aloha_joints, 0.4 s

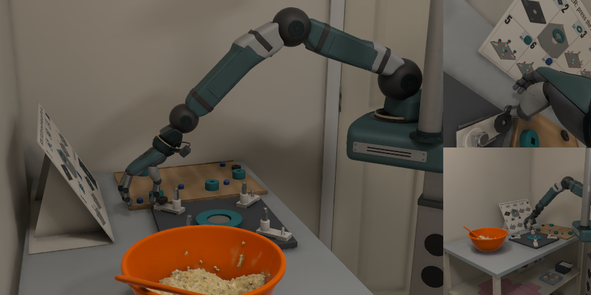R joints -41 59 76 8 0, 579 472 47, 0 0 -100, 76 65 0, 42, tips 17 23 124, 24 80 126, 7 80 125. Torso joints 712. Base. Camera -313 1591 606, 48 -83 -28, -86 -50 0
[-0.716, 1.025, 1.332, 0.135, 0.007, 0.44, 0.017, 0.023, 0.124, 0.024, 0.080, 0.126, 0.007, 0.080, 0.125, 0.712, 0.000, 0.000, 0.000]

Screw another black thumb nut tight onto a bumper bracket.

[-0.696, 0.991, 1.406, 0.095, 0.005, 0.50, 0.011, 0.016, 0.124, 0.024, 0.080, 0.126, 0.007, 0.080, 0.125, 0.712, 0.000, 0.000, -0.001]
